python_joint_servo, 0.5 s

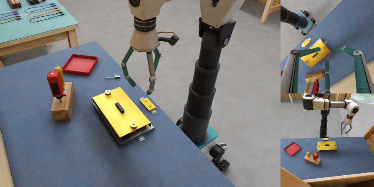R joints 95 10 -90 100 95 -90 77, 505 117 305, 0 0 -100, 97 22 -1, 57, tips 0 -35 200, 31 18 200, -30 17 200. Torso joints 526. Base. Camera 884 592 808, -45 -59 -67, -79 61 0
arm.servo_j([1.652, 0.170, -1.576, 1.742, 1.652, -1.571, 1.345])
arm.gripper.move(0.057)
arm.move_thumb(0.000, -0.035, 0.200)
arm.move_index(0.031, 0.018, 0.200)
arm.move_middle(-0.030, 0.017, 0.200)
torso.move(0.526)
base.move(0.000, 0.000, 0.000)

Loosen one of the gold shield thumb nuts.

arm.servo_j([1.526, 0.228, -1.675, 1.772, 1.508, -1.468, 1.929])
arm.gripper.move(0.048)
arm.move_thumb(0.000, -0.030, 0.200)
arm.move_index(0.027, 0.016, 0.200)
arm.move_middle(-0.026, 0.015, 0.200)
